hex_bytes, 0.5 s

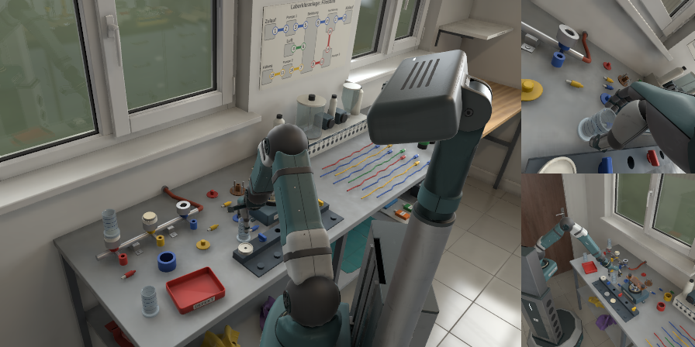R -9 950 1196, 0 100 0, -24 0 97, 62, tips 15 9 125, 21 85 125, 4 85 125. Base. Camera 1025, 3 53 85, 100 -5 0

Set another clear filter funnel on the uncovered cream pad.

800800800800800800A3E7FF8B080280073F80280373F802800800800
